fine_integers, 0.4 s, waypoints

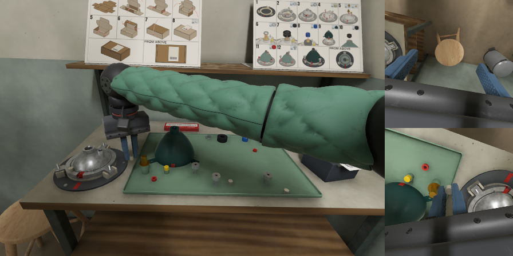R 683 -51 98, 0 0 -100, -51 86 0, 12. L 571 438 296, 0 0 -100, 0 100 0, 110. Base. Camera 256 -224 401, 90 -1 -44, 1 -100 3
68296,-5087,9777,8212,-30286,-46,1238,57142,43833,29585,-23,-31389,14,11000,0,0,0

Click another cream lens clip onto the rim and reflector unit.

68682,6417,8277,8357,-30297,88,0,57142,43833,29585,-21,-31402,7,11000,-43,-38,2
